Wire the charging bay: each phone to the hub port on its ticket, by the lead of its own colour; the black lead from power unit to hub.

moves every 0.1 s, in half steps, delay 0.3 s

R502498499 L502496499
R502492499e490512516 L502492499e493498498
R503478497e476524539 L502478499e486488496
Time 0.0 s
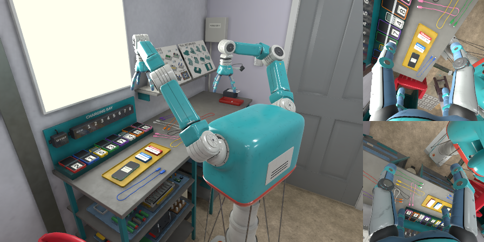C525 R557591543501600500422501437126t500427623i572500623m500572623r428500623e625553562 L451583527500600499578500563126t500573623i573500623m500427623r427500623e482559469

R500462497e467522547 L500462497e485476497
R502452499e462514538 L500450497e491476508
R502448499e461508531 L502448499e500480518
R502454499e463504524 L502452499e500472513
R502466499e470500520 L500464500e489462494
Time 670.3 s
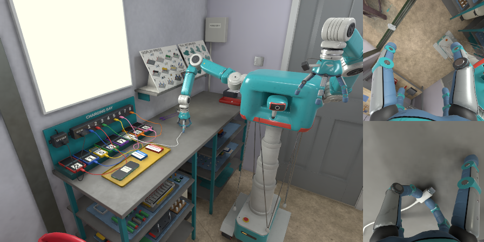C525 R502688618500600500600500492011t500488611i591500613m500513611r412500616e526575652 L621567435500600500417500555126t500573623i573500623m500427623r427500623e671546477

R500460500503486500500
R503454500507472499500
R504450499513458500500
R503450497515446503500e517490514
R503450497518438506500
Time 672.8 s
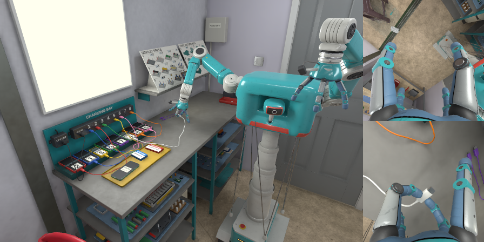C525 R492659600476596516555500583011t500488611i585500617m500513611r419500620e531563646 L609567417500600500417500555126t500573623i573500623m500427623r427500623e661546462

B559500500
B554500501
B545500501
B535500501
B523500501
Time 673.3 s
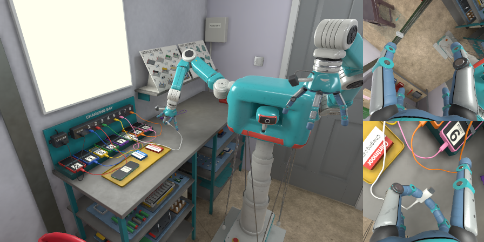C525 R473659572476596517555499583011t500488611i585500617m500513611r419500620e512563618 L591568389500600500417500555126t500573623i573500623m500427623r427500623e642546434

B512500501
hold
hold
hold
hold
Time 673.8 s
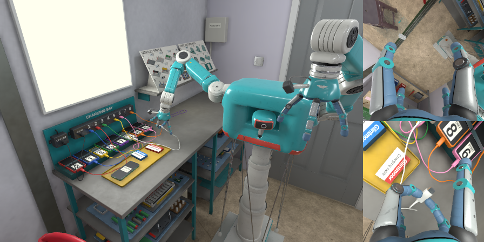C525 R465659561476596517555499583011t500488611i585500617m500513611r419500620e503563604 L583568378500600500417500555126t500573623i573500623m500427623r427500623e633546420

hold
hold
hold
hold
hold
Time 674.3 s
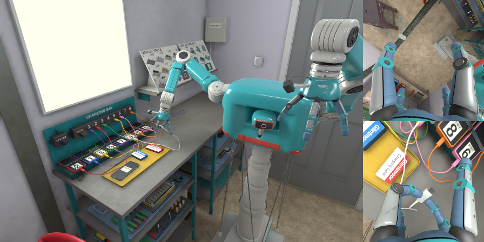C525 R465659561476596517555499583011t500488611i585500617m500513611r419500620e503563604 L583568378500600500417500555126t500573623i573500623m500427623r427500623e633546420

R490486488
R477472473503500503500
R457470453504500507500
R435472437506500510500
R417474434512500516500
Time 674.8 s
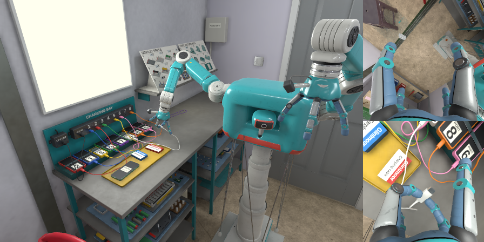C525 R464657559476596517555499583011t500488611i585500617m500513611r419500620e502564604 L583567378500600500417500555126t500573623i573500623m500427623r427500623e633546420

R404474443518500527500
R395466467524500540500
R392456490532500549500
R390454507534500552500
R389456519536500554500
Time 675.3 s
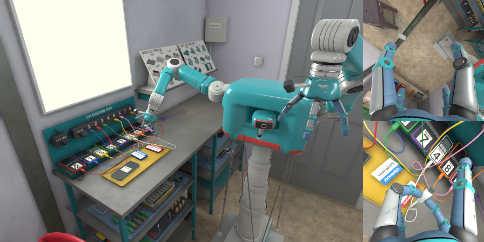C525 R442650544460587527555499583011t500488611i585500617m500513611r419500620e488573593 L583568378500600500417500555126t500573623i573500623m500427623r427500623e633546420

R394462527533500551500
R402470537529498546500
R409476541528498542500
R419482538526500536500e485524473
R435486529519500528500
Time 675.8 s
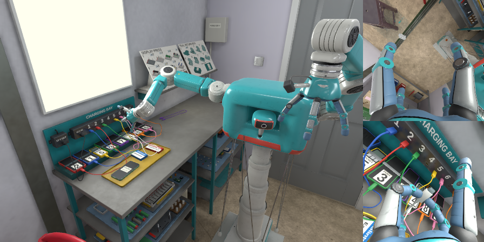C525 R411638547427548549556500583011t500488611i585500617m500513611r419500620e479582582 L583568378500600500417500555126t500573623i573500623m500427623r427500623e633546420

R456488519511498519500 L500498500
R479494513506498510500
hold
hold
hold
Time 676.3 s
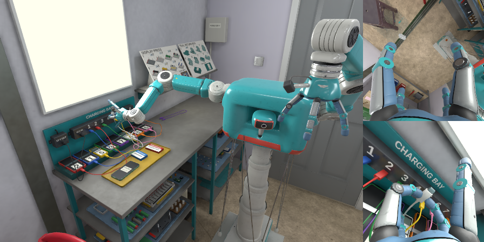C525 R393634555418518554555500583011t500488611i585500617m500513611r419500620e475588576 L583568378500600500417500555126t500573623i573500623m500427623r427500623e633546420

hold
hold
hold
hold
Ri502500498r497500498
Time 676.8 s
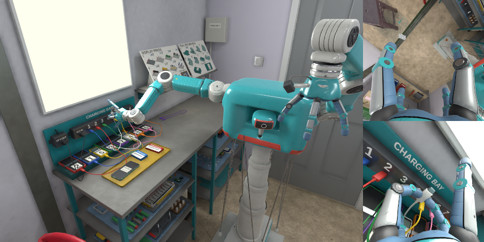C525 R393634555418517554555500583011t500488611i585500617m500513611r419500620e475589576 L583568378500600500417500555126t500573623i573500623m500427623r427500623e633546420

hold
hold
hold
Ri503500498
Ri503500498
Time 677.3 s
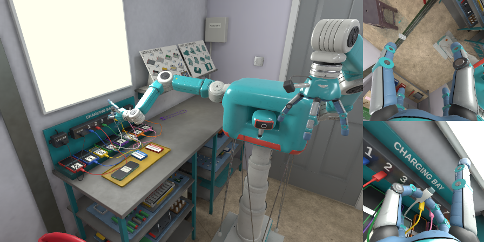C525 R393634555418517554555500583011t500488611i584500618m500513611r419500620e475589576 L583568378500600500417500555126t500573623i573500623m500427623r427500623e633546420

hold
hold
hold
hold
R500498503
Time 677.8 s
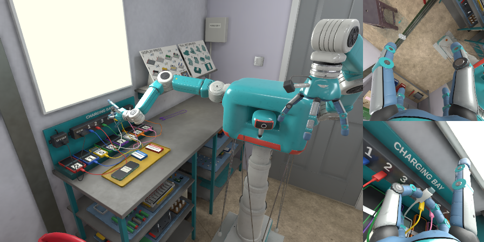C525 R393634555418517554555500583011t500488611i584500618m500513611r419500620e475589576 L583568378500600500417500555126t500573623i573500623m500427623r427500623e633546420

R489500512501500502500
R477502520504500505500
R468504527505502506500
R464502528505500509500
R468500525505500509500
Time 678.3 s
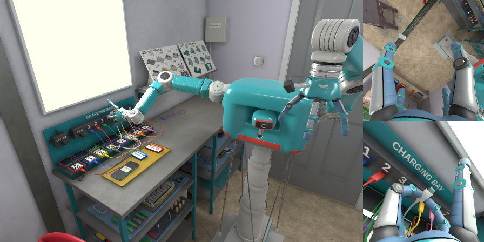C525 R391634557418516554555500584011t500488611i585500618m500513611r419500620e475589576 L583568378500600500417500555126t500573623i573500623m500427623r427500623e633546420

R476500521505500509500
R480498517
R482500513501500502500
R485502513r497500498
R489504512501500502500r498500498
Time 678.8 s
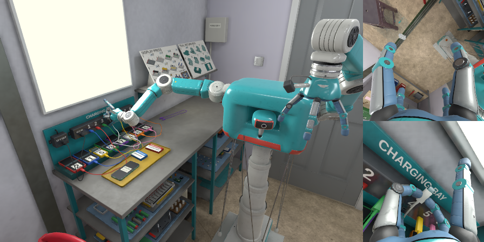C525 R383635563417507555556500583011t500488611i585500618m500513611r418500619e474593574 L583568378500600500417500555126t500573623i573500623m500427623r427500623e633546420

R492504509r498500498
R495506507r498500498
Rr498500498
Ri502500498
hold
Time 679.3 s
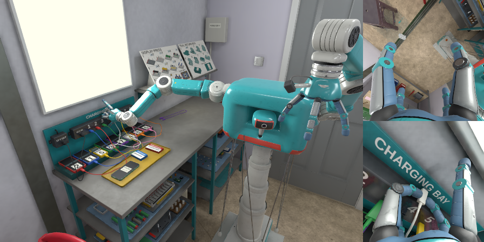C525 R380636564417507555555500583011t500488611i585500618m500513611r413500616e474595573 L584568378500600500417500555126t500573623i573500623m500427623r427500623e633546420

hold
Rt500504497i511500491m500493495r492500493
Rt500509493i510500493m500485489r494500495
Rt500513490i506500496m500480484r498500498
Ri499500500r501500501
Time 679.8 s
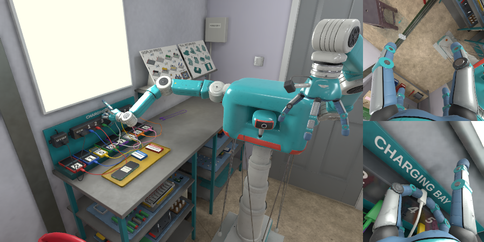C525 R380637564417507555555500583011t500488611i583500619m500513611r413500616e474596573 L584568378500600500417500555126t500573623i573500623m500427623r427500623e633546420

R506500500499500498500i496500503r502500502
R512498495497500497500i496500503r502500501
R525500486495500491500t500514489i494500504m500480483r502500501
R537502476490500485500i497500502r502500501
R540510473486500480500r504500503
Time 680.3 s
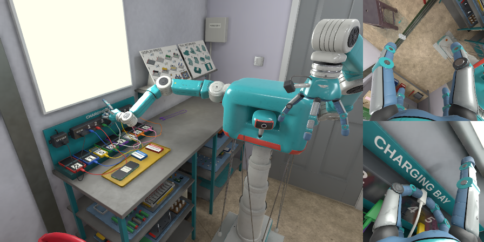C525 R380636564417507555555500583011t500488611i588500616m500513611r413500616e474595573 L583568378500600500417500555126t500573623i573500623m500427623r427500623e633546420

R537520476485500476500i499500500m500479483r505500503
R528534484483500475500
R516542491485500479500i498500501r501500500
R507536499491500487500i496500502r501500500
R501524502495500494500
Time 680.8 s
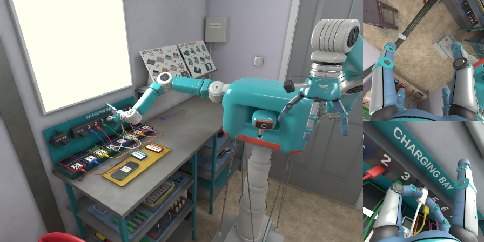C525 R390641558420527553555500583011t500489611i583500618m500513611r418500619e475591576 L583568378500600500417500555126t500573623i573500623m500427623r427500623e633546420

R500510503497500497500i496500502r503500501
R501502502i497500502r504500502
hold
hold
Ri500500499r502500501
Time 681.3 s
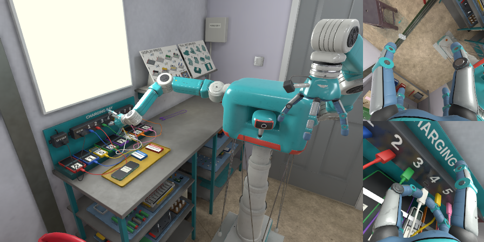C525 R391649558423538551555500583011t500489611i579500621m500513611r422500620e475592576 L583568378500600500417500555126t500573623i573500623m500427623r427500623e633546420

hold
hold
R495498504497500497500i498500501
R488498505495500494500
R488496508495500494500
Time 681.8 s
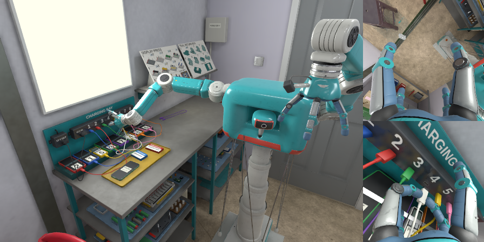C525 R391649557423538551555500583011t500489611i577500621m500513611r424500622e475592576 L583568378500600500417500555126t500573623i573500623m500427623r427500623e633546420

R490498506
R492496507
R494496505
R495494507
R494494508
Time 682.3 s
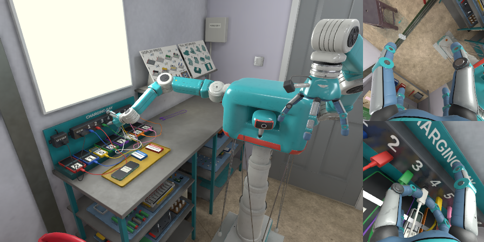C525 R388649559425542550555500583011t500489611i575500622m500513611r425500622e475592576 L583568378500600500417500555126t500573623i573500623m500427623r427500623e633546420

hold
hold
hold
hold
hold
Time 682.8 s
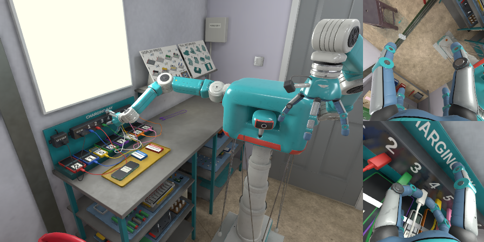C525 R387648559425543550555500583011t500489611i575500622m500513611r425500622e475592576 L584568378500600500417500555126t500573623i573500623m500427623r427500623e633546420

hold
hold
hold
hold
hold
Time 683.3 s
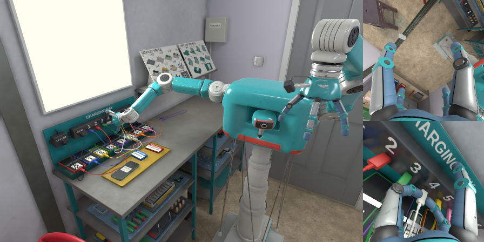C525 R387648559425542550555500583011t500489611i575500622m500513611r425500622e475592576 L584568378500600500417500555126t500573623i573500623m500427623r427500623e633546420

hold
hold
hold
hold
Rt500520482i502500499m500472471r498500499
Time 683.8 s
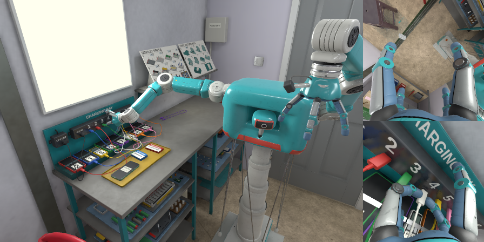C525 R387648559425542550555500583011t500489611i575500622m500513611r425500622e475592576 L583568378500600500417500555126t500573623i573500623m500427623r427500623e633546420

Rt500524474m500468459r499500499
Rt500524473i501500500m500467457
Rt500524473
Ri499500500
R497498505r501500500
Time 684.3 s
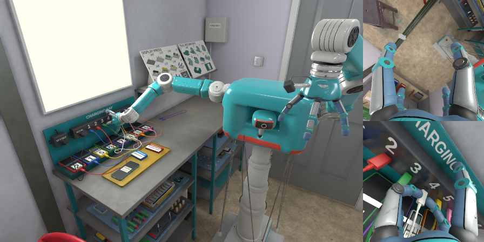C525 R387648559424542550555500583010t500489611i576500622m500513612r424500622e475592576 L583568378500600500417500555126t500573623i573500623m500427623r427500623e633546420

R494498508
R492498509
R488498510
R486498512
R486498515
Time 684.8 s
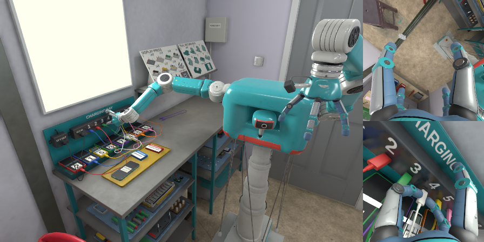C525 R387648559424543550555500583010t500489611i575500622m500513612r425500622e475592576 L584568378500600500417500555126t500573623i573500623m500427623r427500623e633546420

R483500517
R485500516
hold
hold
hold
